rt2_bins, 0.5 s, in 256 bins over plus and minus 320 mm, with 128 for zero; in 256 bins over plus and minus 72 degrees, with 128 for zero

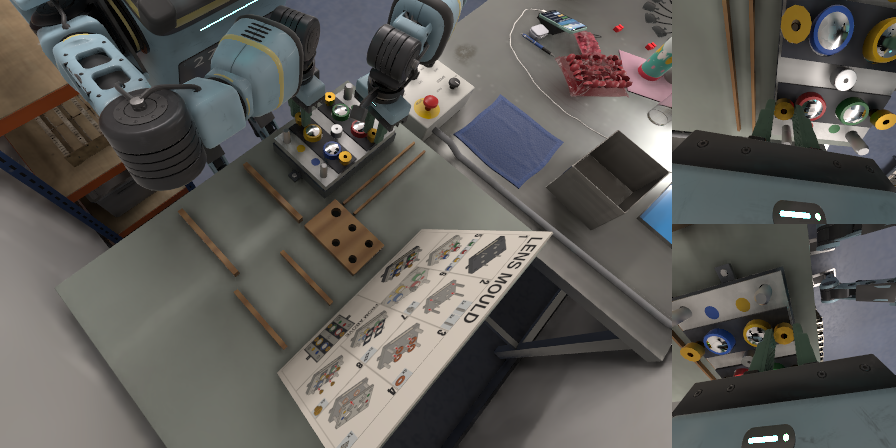R 313 18 82, 1 3 -100, -100 1 -1, 25. L 454 109 82, 1 0 -100, -99 11 -1, 25. Base. Camera 719 -326 712, -24 32 -92, 70 71 6

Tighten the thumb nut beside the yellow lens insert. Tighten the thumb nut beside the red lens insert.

0 128 128 128 127 131 22 215 128 128 128 128 128 22 215 128 128 128
